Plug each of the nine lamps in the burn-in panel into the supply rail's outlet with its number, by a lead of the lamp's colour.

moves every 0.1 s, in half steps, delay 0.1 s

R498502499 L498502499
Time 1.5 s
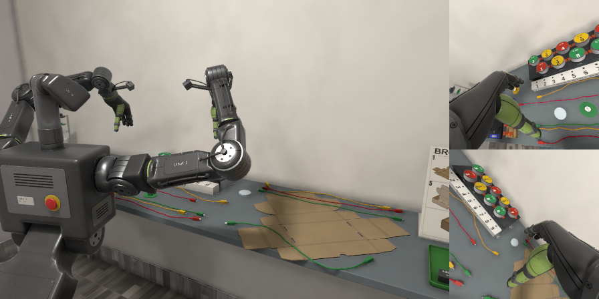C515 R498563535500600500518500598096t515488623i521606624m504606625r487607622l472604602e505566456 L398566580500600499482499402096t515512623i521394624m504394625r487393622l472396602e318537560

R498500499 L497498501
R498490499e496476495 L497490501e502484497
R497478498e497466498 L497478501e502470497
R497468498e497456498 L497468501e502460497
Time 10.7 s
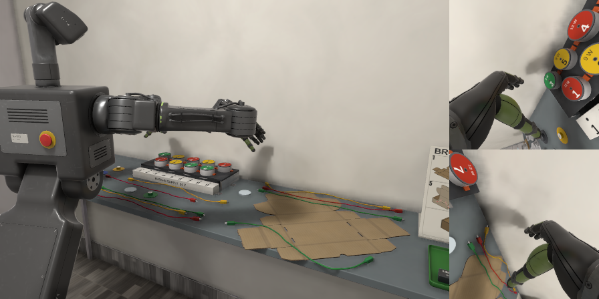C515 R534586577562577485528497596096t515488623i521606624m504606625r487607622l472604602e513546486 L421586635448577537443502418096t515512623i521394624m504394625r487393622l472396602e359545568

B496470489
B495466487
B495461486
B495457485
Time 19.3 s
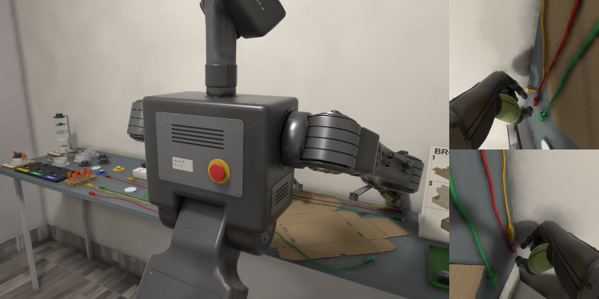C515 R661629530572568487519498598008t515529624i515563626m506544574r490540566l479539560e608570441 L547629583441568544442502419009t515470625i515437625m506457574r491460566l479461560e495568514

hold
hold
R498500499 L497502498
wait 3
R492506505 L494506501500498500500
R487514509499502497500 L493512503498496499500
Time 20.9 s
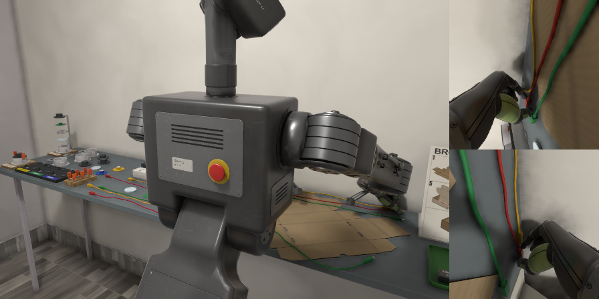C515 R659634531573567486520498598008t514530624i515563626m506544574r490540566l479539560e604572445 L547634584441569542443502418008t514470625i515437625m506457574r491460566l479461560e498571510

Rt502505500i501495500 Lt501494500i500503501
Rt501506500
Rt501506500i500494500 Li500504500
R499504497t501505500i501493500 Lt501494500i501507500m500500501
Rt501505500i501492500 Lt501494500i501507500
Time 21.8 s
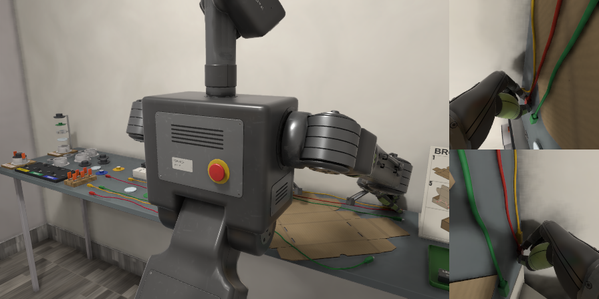C515 R659633531573567487520498598001t514534625i516557627m506544574r490540566l479539560e604572445 L547634584441569542443502418000t514464625i515441627m506457574r491460566l479461560e498571510

Rm500500497r500500497 Lm500500497
Rt502513496i502487495m500500497r500500497l501500498 Lt501488496i502514495m500500497r500500497l501500497
Rt502512496m500500497r500500497l501501498 Lm500500497r499500497
Lm500500497l501499498
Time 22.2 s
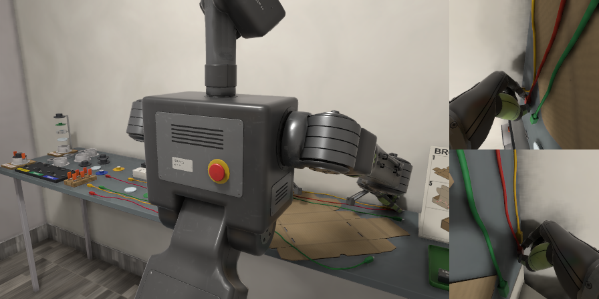C515 R659633531573567486520498598000t514536624i516558626m506544570r490540563l479539557e604572445 L547634584441569542443502418000t515462624i516441626m506457571r491460563l479461557e498571510

Rt502511497m500500497r500500497l500500498 Lt501491497i502511497r500500498
Lt501497499i501504499m500500501r500500501
Rm500500497r500501497l500500498 Lt500501500i500499500l500501501
Lt500503500i500497500
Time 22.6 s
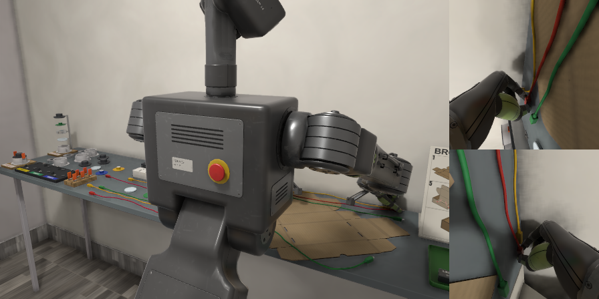C515 R659633531573567487520498598000t514536624i516558626m506544567r490540559l479540554e604572445 L547634584441569542443502418000t515464624i516441626m507456569r490460561l479460555e498571510

Rm500500497l500501498 Lt500504500i499494500r500500501
Lt500506500i499494500m500500502r500500502l500500502
Rm500501498r499501499 Lt501506500i500494500
Lt501506500m500500502r500500502
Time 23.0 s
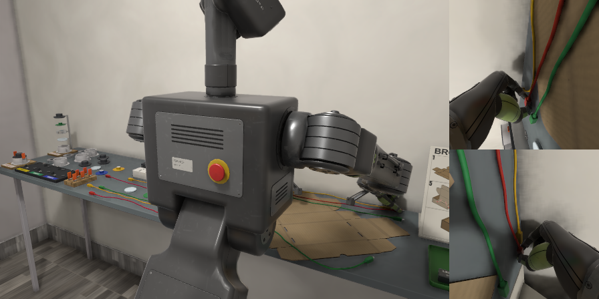C515 R659633531573567487520498598000t514536624i516558626m506544564r490541557l479541552e604572445 L547634584441569542443502418007t514468624i515437626m507456571r490460563l479461557e498571510

Rm500501499l500501499 Li500497500m500500502r500500502l500500502
Rr500501499 Lt502503500r500500502
Lt501501500m500500502l500500502
L498492499t501495499i500504499m500500501
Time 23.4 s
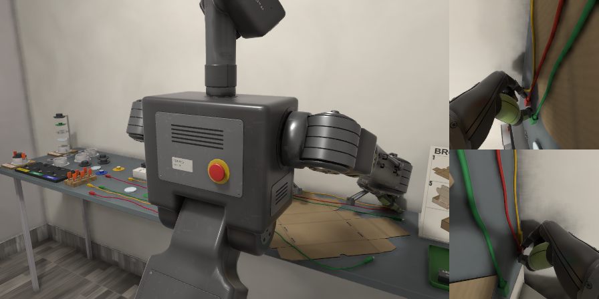C515 R659633531573567487520498598000t514536624i516558626m506545563r490542556l478542551e604572445 L547634584441569542443502418012t514472624i515434625m507456573r490460565l479461559e498571510

L498482499t502490498i501509498m500500498r500499498l500499498
L499474502t501487497i501512497m500500497r500500497l501500497
L498474499t501491498i501508498m500500497l501499497
L497484501t499506502i499494502m499500502r500500502l500500502
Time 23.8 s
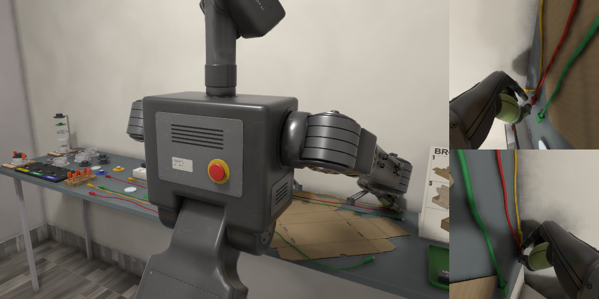C515 R659633531573567486520498598001t514536624i516558626m506545563r490542556l478542551e604572445 L547630584441569542443502418000t516462622i516444623m507456572r490460563l479461557e496569513

Lr500500502l500500502
L498500499
Lt500504501m500500501r500500501l500500501
Li500499500
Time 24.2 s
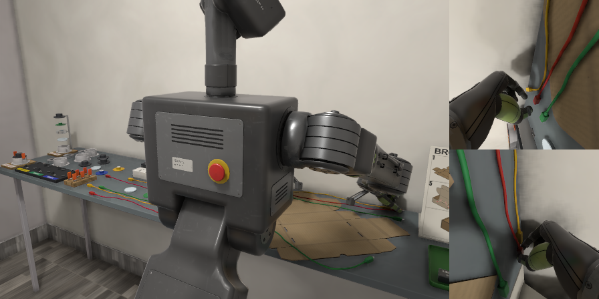C515 R659633531573567486520498598001t514536624i516558626m506545563r490542556l478542551e604572445 L547628584441569542443501418008t515469624i515437625m506456574r490460565l479461559e495568514

hold
L498512499500502500500
L498522499498504499500
L498526499
L498524499
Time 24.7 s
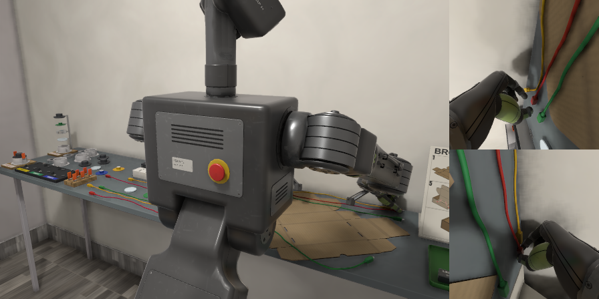C515 R659633531573567486520498598001t514536624i516558626m506545563r490542556l478542551e604572445 L547630584442569542442501419009t515470625i515437625m506456574r490460566l478461559e495569513

L498518499
L498512499
hold
L498506499
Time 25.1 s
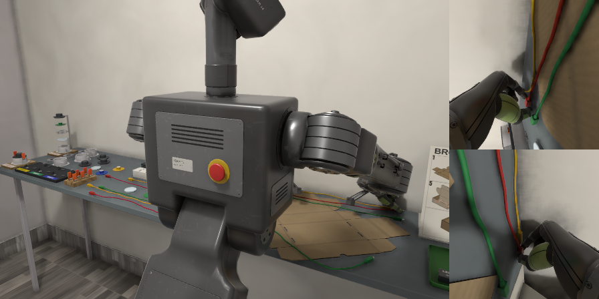C515 R659633531573567487520498598001t514536624i516558626m506545563r490542556l478542551e604572445 L547634584442569543442501419009t514470625i515436625m506456574r490460566l478461559e497571511

hold
hold
Lt501494500i500504500
L498504499
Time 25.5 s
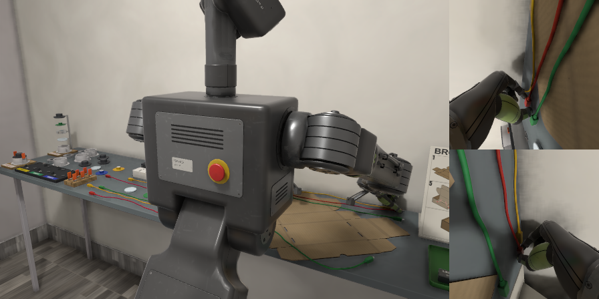C515 R659633531573567487520498598001t514536624i516558626m506545563r490542556l478542551e604572445 L547634584442569543442501419009t514470625i515437625m506456574r490460566l478461559e497571511

Lt501494500i500505500
Lt501494500i501506500
Lt501494500i501507500
Lt501494500i501508500
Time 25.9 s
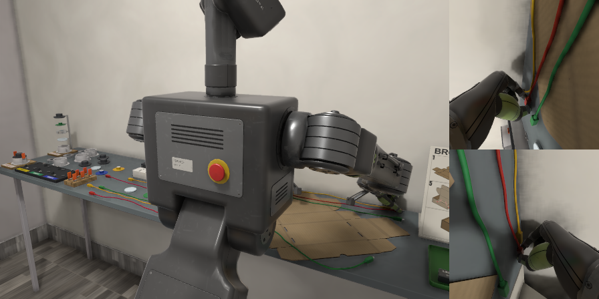C515 R659633531573567486520498598000t514536624i516558626m506545563r490542556l478542551e604572445 L547634584442569543442501419001t514464625i515439626m506456574r490460566l478461559e497571511

R497500498499500502500t502514495i503484494r500501500 L498502499t501496498i501507498
R493482500501502506500t502517494i503481493 L501486498496500495500t501490496i502512495m500500498r500500498l501500498
R486460500504504512500t502514495i503483494 L501466494495498490500t502483493i503518492m500500497r500500497
R468444487505506518500t501509497i502489496 L490450482491498485500t502485495i502511495m500500497l501500497
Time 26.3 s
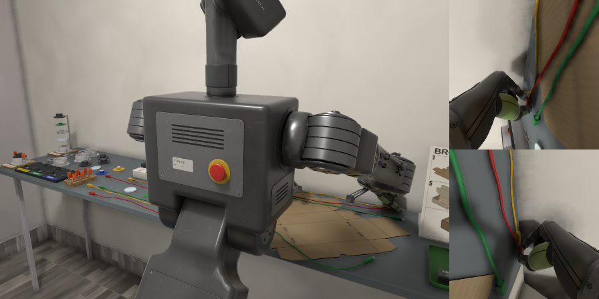C515 R659631531570570486521498598000t514536624i516558626m506545563r490543556l478542551e605571444 L548631584444571542442501419000t514465625i516443627m506456573r490460565l479461559e496570512

R453442470508506521500t501507498i502490497 L476446466487498480500t501490497i501507497m500500497r500500497
R440444456510508522500t502509497i502490496e550468439 L464444456486496477500t502490497i502508497m500500497r500500497l500500498
R432448446508508524500t502511497i502488496 L453446447485496479500t502489496i502511496m500500497l500500498
R428452441507508526500t502513496i502486495 L446448443485496479500t502487495i502513495m500500497r500500497l500500498
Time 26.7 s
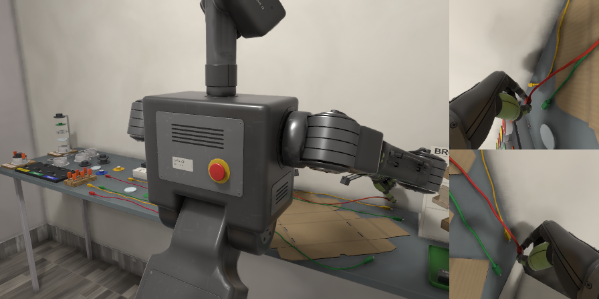C515 R648619524558581488527496596001t515536624i516557626m506545563r490543556l478542551e615566432 L543620575455582534444503418000t514463624i516441626m506456570r491460561l479461556e479564523

R427454440509510527500t502515495i502485494 L443454441485496479500t502486495i502515495m500500497l501499498
R425454439509510527500t502516494i503483493 L441456440483496478500t502484495i502516494m500500497r500499497l500499498
R426456437507508526500t502518494i503482493 L441456440483496478500t502482494i503517493m500500497l500499498e414478510
R426456437507508526500 L443456441485496479500m500500497
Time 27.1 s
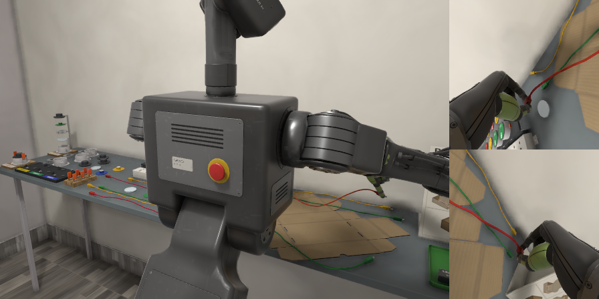C515 R631609511540591491534495594000t515536624i517557626m506545563r490543556l478542551e622563418 L531609562469592523446503416000t515463624i516442626m506456566r491460558l479460553e457562528

R428456438509510527500e516476456 L444456439483496478500r499499499l500499498
R428456438508510529500t503517494 L444458439483498478500t503483494m500499498r499499499
R425456439508508529500 L443456441485498479500
R425456439507508526500 L443456441483496478500
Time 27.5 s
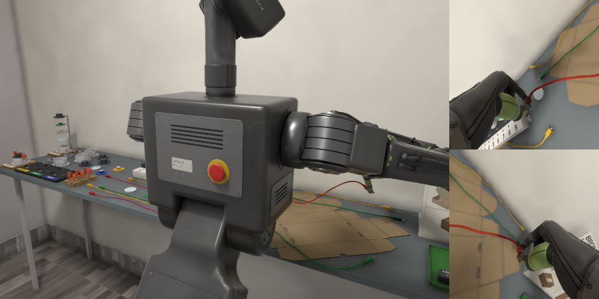C515 R615599497520598496541496591000t514537624i517558626m506545563r490543556l478542551e626559407 L519599548485598512448503415000t514463624i516442626m506455563r490458557l478459551e439558527

R428458438507510526500 L443458441482496479500r500499499
R433460441507510526500 L446460443484498480500
R439464447507508523500 L452464449486498482500e430468473
R449472456506506520500 L461472457488498485500
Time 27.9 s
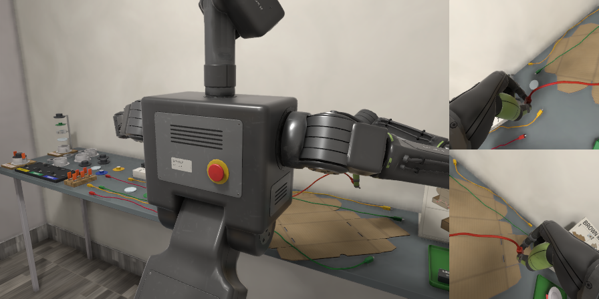C515 R599589484502600501547498588000t514537624i517558626m506545563r490543556l478542551e627556397 L508589535500600501450501414000t515463624i516442626m506455563r490458556l478459551e421555522

R464482468505504515500 L472480469492498490500
R478492482502502508500 L483490482494498494500t502485495i502515495r500499500
R493496493500502504500t503512496i501486495 Lt502490497i502510497
R498500499t503507498i500491497 L498502499498500499500t502492498i501508498
